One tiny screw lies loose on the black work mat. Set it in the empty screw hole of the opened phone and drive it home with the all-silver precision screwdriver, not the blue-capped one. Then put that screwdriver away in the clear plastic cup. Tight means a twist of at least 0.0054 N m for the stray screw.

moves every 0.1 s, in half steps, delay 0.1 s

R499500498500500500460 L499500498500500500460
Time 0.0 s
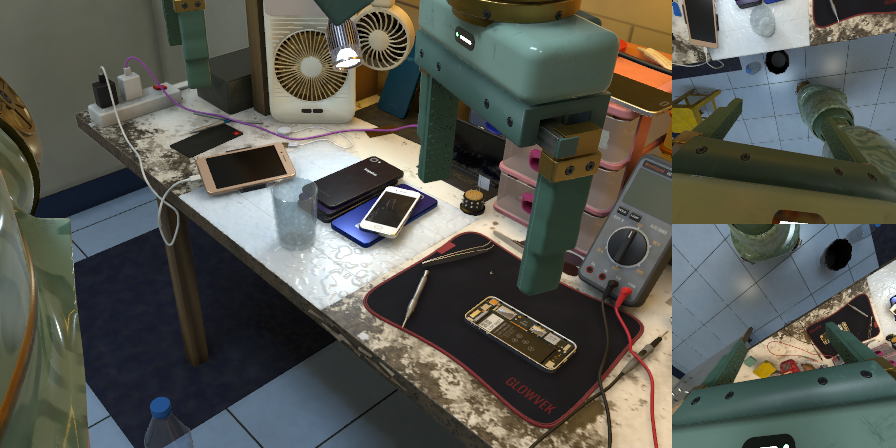C535 R522560331500600500466500594110e536514260 L462566409499600500534500406110e395497387

R499502503503506501460 L503502498500504500460
R500506507507516503460 L509506499502510499460e499514522
R500516514512528504460 L519516500502522499478e501534547
R498526520518542505466 L527524502503532501500e506552567
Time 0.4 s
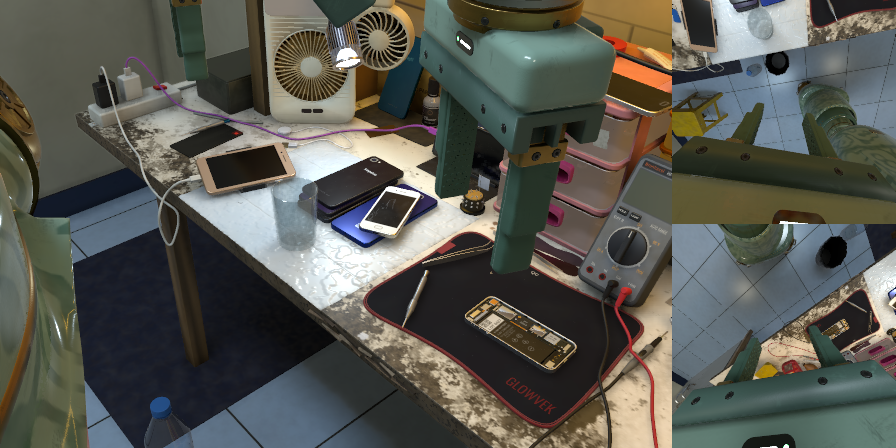C535 R522561332499600504474496597053e537515260 L464567409500600500528500404048e395498389

R499534529524558511500 L537532503504542500500e518556574
R501538535528570518500 L545538500506552499500e529550569
R501540535529576524500 L550542497507558500500e540546564
R499542536530578529500 L551544499507558500500
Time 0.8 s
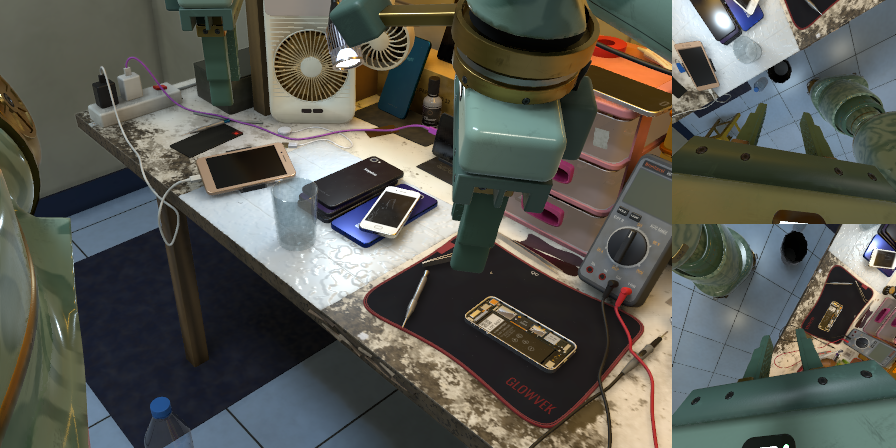C535 R522569339495597523521478595034e543525258 L473574409501600504493504400048e399509404

R500542538529574531500 L549542500507556500500
R501538535527570535500 L545540500507554500500
R500538533526568541500 L545540500507554500500e548528531
R499540536526566545500e510602489 L549540500508556502500
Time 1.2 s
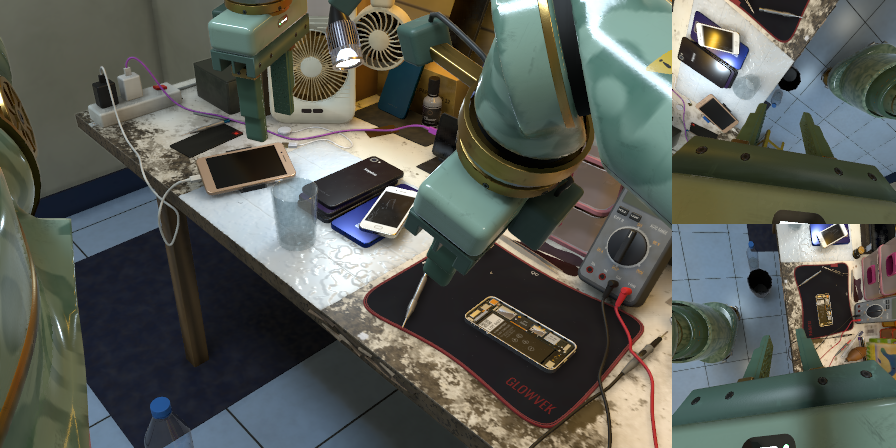C535 R522578347491588547573473563034e549543255 L483584409502600508452508412048e410518416

R499540536525564551500e503610489 L551542499507558503500
R501540535525562555500e494612487 L549544500507558503500
R501538535524558558500e485612488 L549542500509556504500
R500534533523554559500e476612492 L547538499509554504500
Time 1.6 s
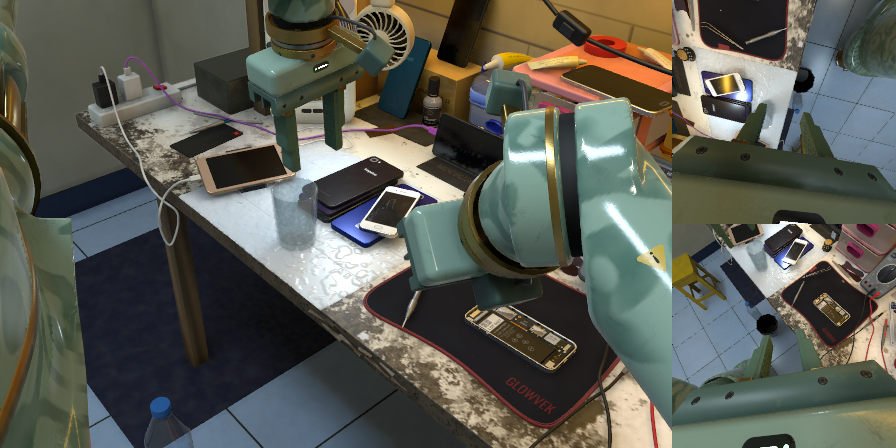C535 R522587355487572568598501518034e550566252 L494594409504599512420510441048e422523421

R500534533522550562500e462612493 L547538499508554505500
R500536533521546567500e449616494 L549540500508556505500
R500538533521542572500 L551542499510558505500
R500538533521540574500 L551542499510558505500
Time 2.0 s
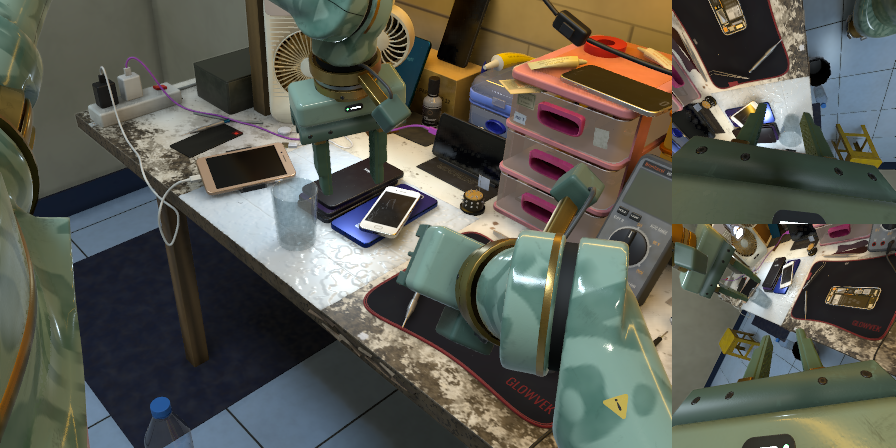C535 R522595362484552584587548487034e542590251 L505603409505599516402508480048e435524422

R501536532520534573500 L549540500509556506500
R500532531520528570500 L547540499509552506500
R499528524517522560500 L544544503509544506500
R498522520513516551500 L544548506508536505500
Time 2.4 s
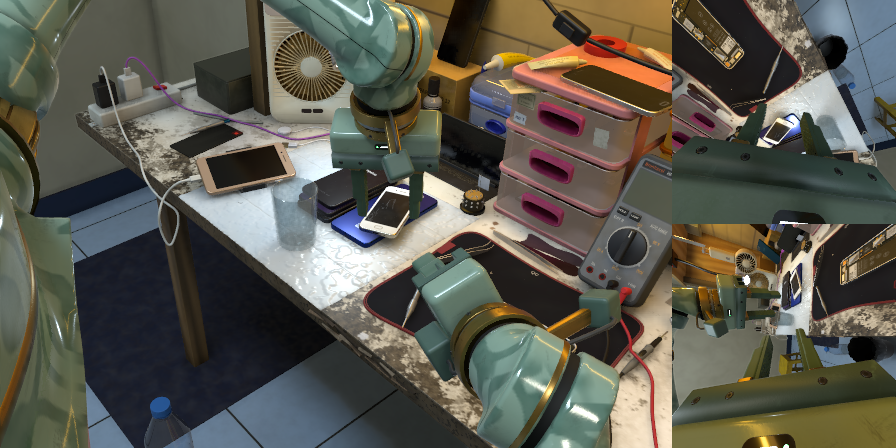C535 R522603369483530594545587480034e524612252 L515612409507598520402503521048e448526421

R499514513510510534500 L541556512505524504500
R499508506506504517500 L536564515503514501500
R499502503 L531562516e535538499
L526552515e531538497
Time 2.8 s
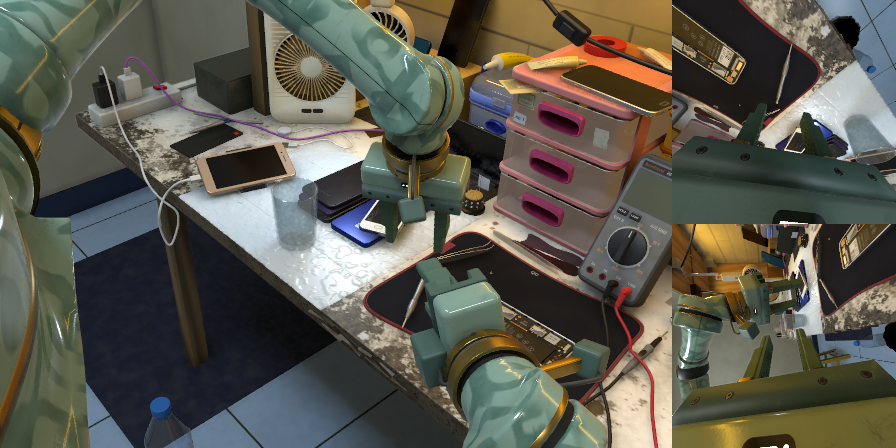C535 R522606371483520596523596484034e515619253 L524626412508597521407500536048e460532420

R500498500500500500500 L519538512
L513524509
L507514503
hold
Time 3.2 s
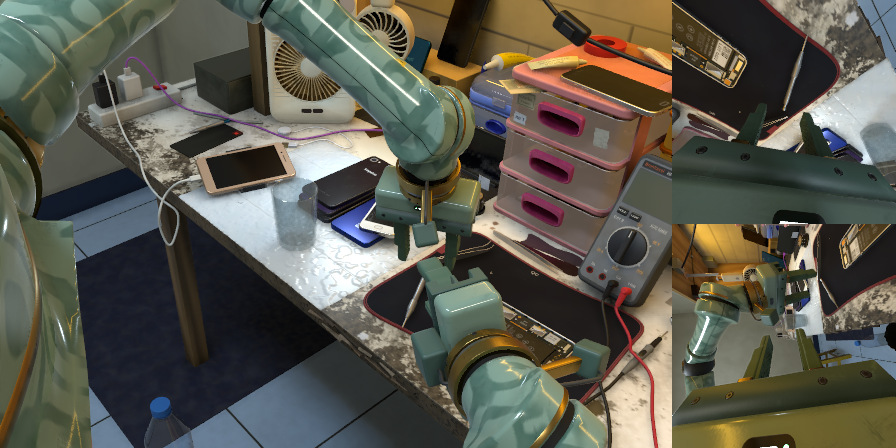C535 R522606371483520596523596484034e515620254 L527634414509597521407500536048e465538419

L500500500500500500500
hold
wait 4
R496498498 L499496498
hold
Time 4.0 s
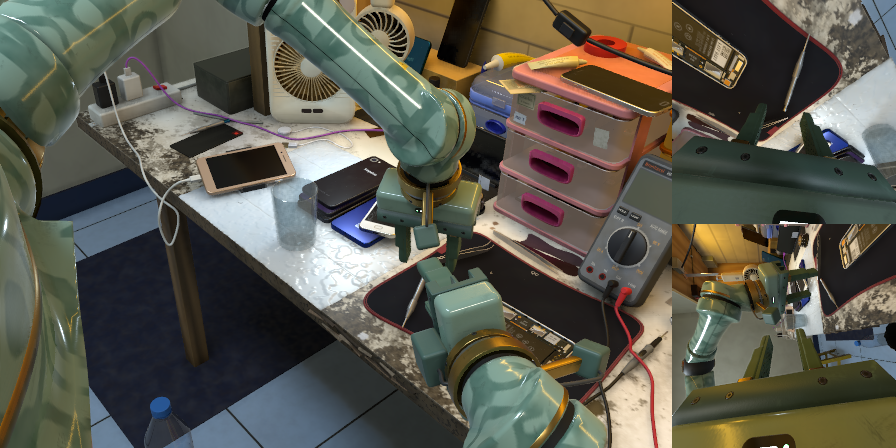C535 R522606371483520596523596484034e515620254 L528634415509597521407500536048e466539419

hold
hold
L496502498500500500470
R500498500 L494506494
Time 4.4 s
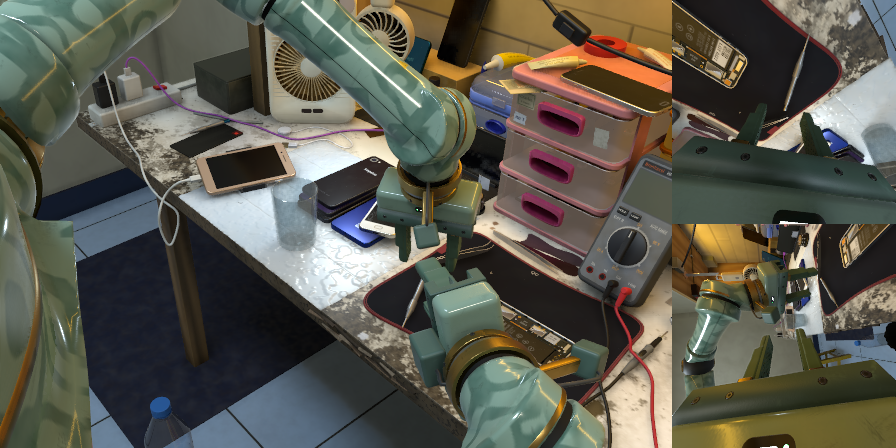C535 R522606371483520596523596484034e515620253 L528634414509597521407500536048e465538419

L492510491
L491514489
L492518491
L493522493
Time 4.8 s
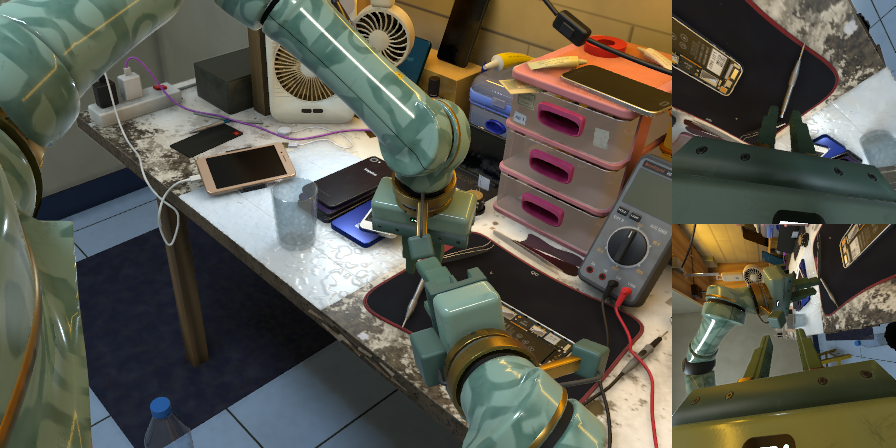C535 R522606371483520596523596484034e515620253 L526637412509597521407500536018e466539419

L495520496
L499514498
L500506500
hold
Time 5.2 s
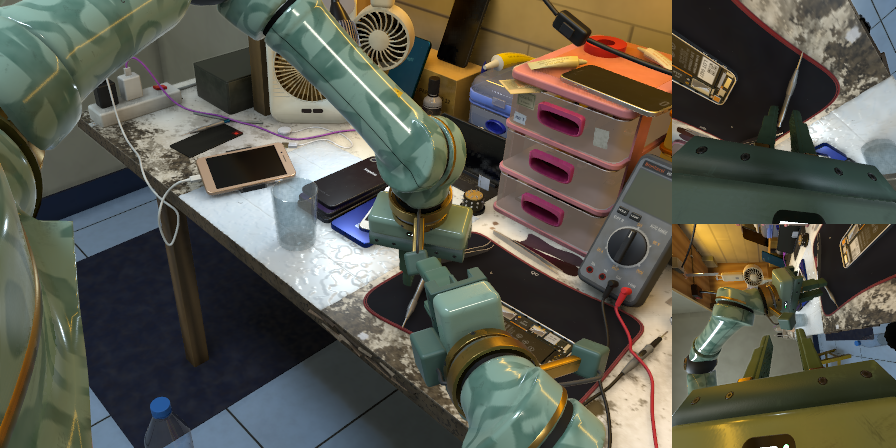C535 R522606371483520596523596484034e515620253 L525640412508597521407500536018e467541419

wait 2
L500502500
L500504500
L499504498
L499506498
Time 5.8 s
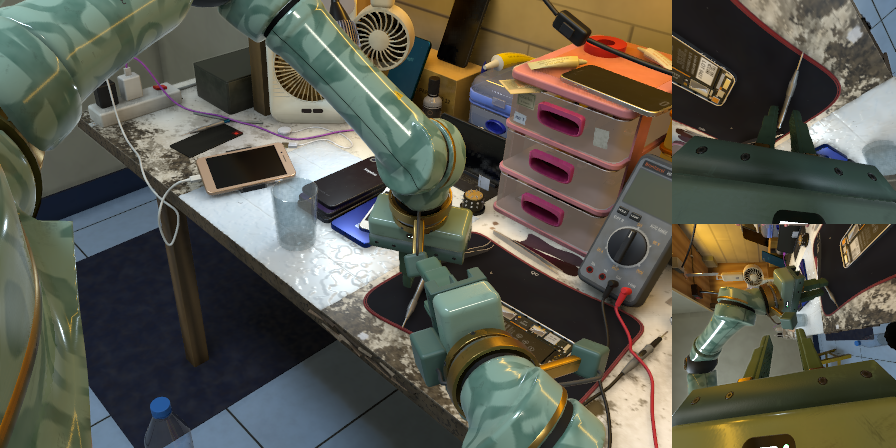C535 R522606371483520596523596484034e515620254 L525641412508597521407500537018e467541419

L499506498
L500506500
L500506500
L500506500
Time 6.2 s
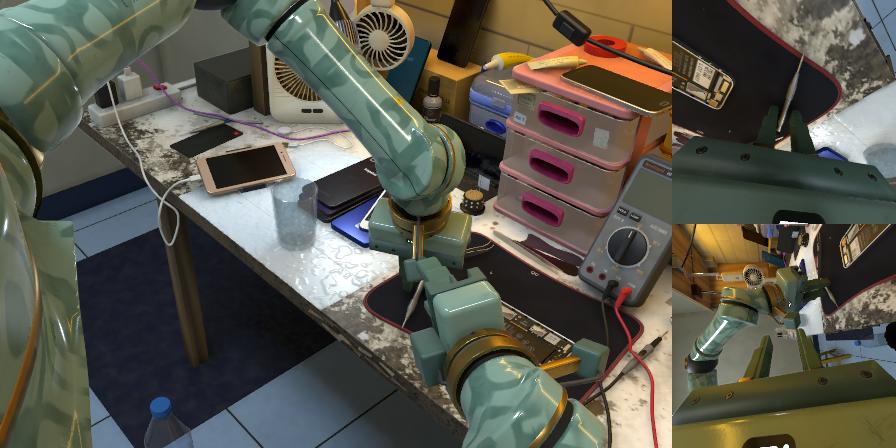C535 R522606371483520596523596484034e515620253 L525643412508597521407500536018e468542419

L500498500
hold
hold
hold
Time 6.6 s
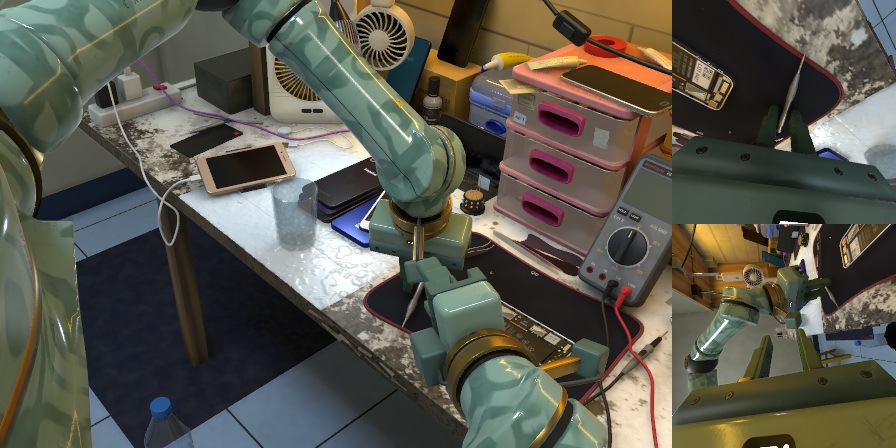C535 R522606371483520596523596484034e515620253 L525643412508597521407500536018e468542418

hold
hold
L497500499500500500482
L497498499
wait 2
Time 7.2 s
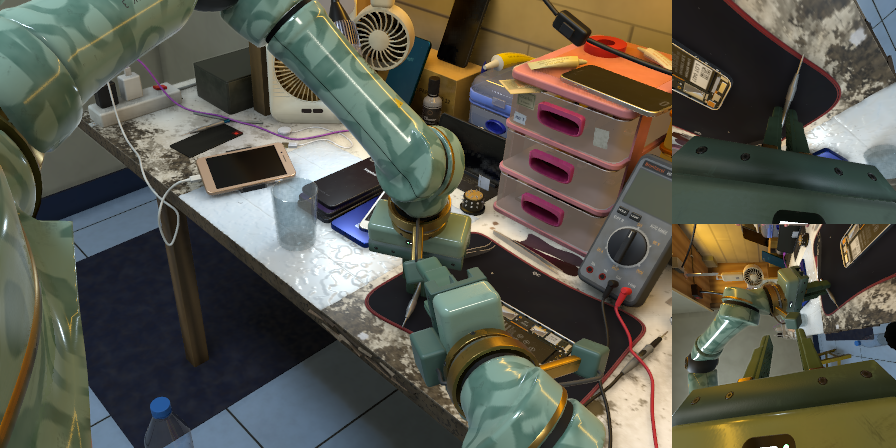C535 R522606371483520596523596484034e515620253 L525643412508597521407500536008e468542419

L500498500
hold
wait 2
L499490498
L499480498
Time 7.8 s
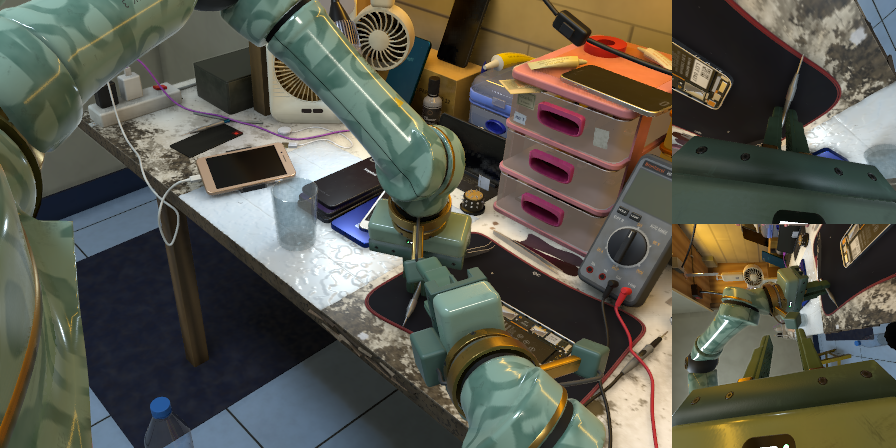C535 R522606371483520596523596484034e515620253 L525643412508597521407500537008e468542419

L499470498500498500500
R498500501 L496462498497494499500
R497500507 L494458494491482496500
R496500512 L489460490485468495500
